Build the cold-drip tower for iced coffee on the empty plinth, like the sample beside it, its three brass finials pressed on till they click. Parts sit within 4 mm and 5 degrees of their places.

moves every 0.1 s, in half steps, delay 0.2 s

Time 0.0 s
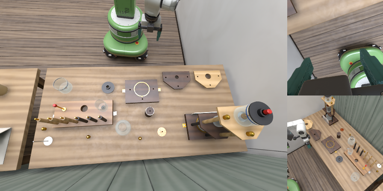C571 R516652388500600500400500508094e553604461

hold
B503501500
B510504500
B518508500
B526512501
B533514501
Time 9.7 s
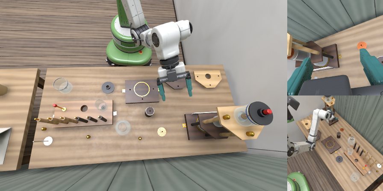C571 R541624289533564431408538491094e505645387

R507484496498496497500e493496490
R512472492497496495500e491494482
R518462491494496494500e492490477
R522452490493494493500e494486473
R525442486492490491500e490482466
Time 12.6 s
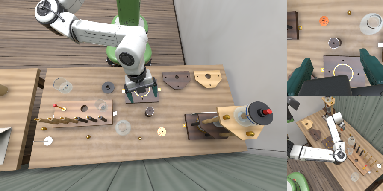C571 R504639293520593470403514480094e421596357

R392560553526520514500e452472536
R407550551522518512500e460474531
R423538543518514510500e470478524
R442526535514512507500e479484519
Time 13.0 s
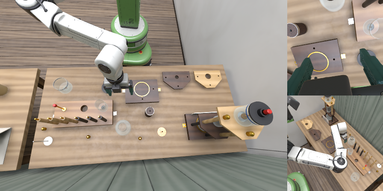C571 R478655304506599489400506497094e408590366

R461516525510508505500e485490514
R478510514e493496507
R493504504503502501500
hold
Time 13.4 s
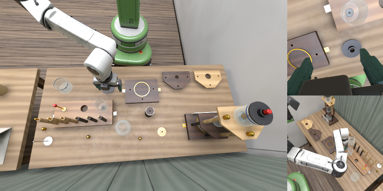C571 R465661312500600499400500507094e403587370

hold
hold
R507502481500500500474
R516504459500502500500
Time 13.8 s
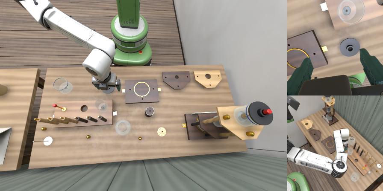C571 R464662313500600500400500508094e403586371

R528510432500504500500
R533514414498506501500e561506444
R536516405498508501500e574506438
R535518403497508499500e577508443
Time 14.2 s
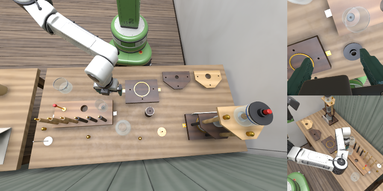C571 R467663305500600501400500509094e408588365

R535522403497506499500e586512445
R535524403498506501500e597514447
R536526405498506501500e608514449
R533530412499506498500e615516454
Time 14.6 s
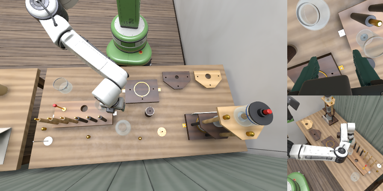C571 R474667285500600500401500514068e425589352

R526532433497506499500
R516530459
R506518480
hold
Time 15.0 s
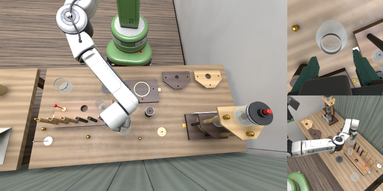C571 R481673267500600501402500519068e448593343

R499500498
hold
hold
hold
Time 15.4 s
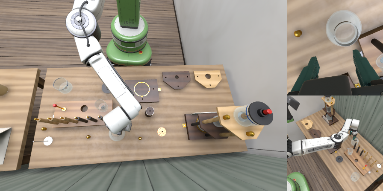C571 R482676265500600500402500519068e453594342

R500484500
R500468500
R500460500
R498468501
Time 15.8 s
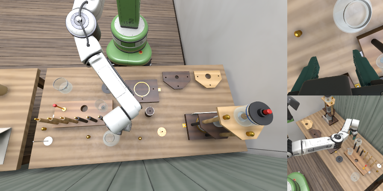C571 R482675264500600500402500519068e452594342

R500480500
hold
R501498502
hold
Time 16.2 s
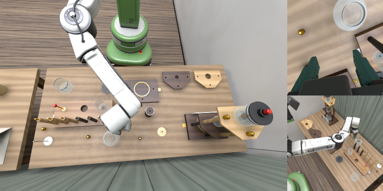C571 R482668264500600499402500519068e449591342

hold
B502500500
B509501500
B517502500
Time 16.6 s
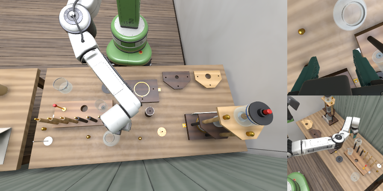C571 R482668265500600499402500519068e449591342

B521502500
B519502500
B513501500
hold
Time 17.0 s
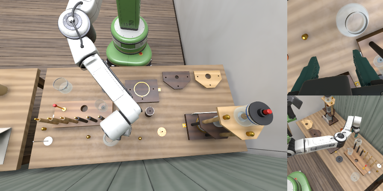C571 R482668258500600499402500519068e449591336

hold
hold
hold
hold
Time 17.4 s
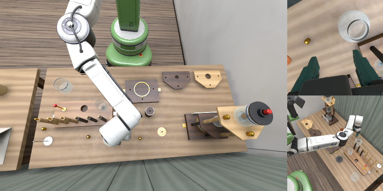C571 R482668255500600499402500519068e449591333

R479516501
R459532503
R449540502
R453534502500502500500
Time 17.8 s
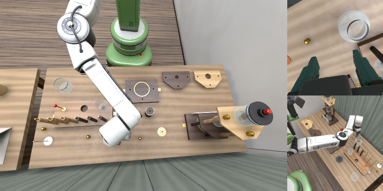C571 R481669255500600499402500519068e449591333

R473522503
hold
hold
R498484501
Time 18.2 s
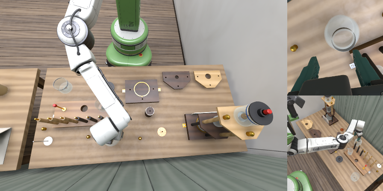C571 R472677255500600500402500520068e447595335

R498468501
R499462498
R502466499e491476497
R501480502
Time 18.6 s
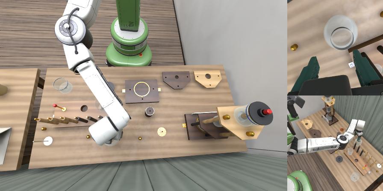C571 R472672256500600499402500520068e444593335

hold
R500500500
hold
R500498500
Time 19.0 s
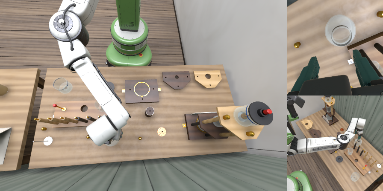C571 R472669256500600499402500520068e443591335

hold
hold
hold
R498498501
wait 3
